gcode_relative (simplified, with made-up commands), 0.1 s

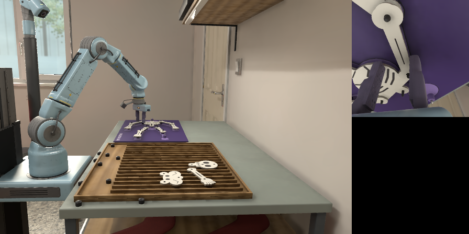R 404 368 896, -1 1 -100, -72 69 1, 36. Base. Camera 495 -1087 1173, 8 98 -18, 100 -7 2

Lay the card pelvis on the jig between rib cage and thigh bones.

G91 G1 X0.4 Y-2.4 Z7.8 A0.0 B0.0 C-0.5 S36.2
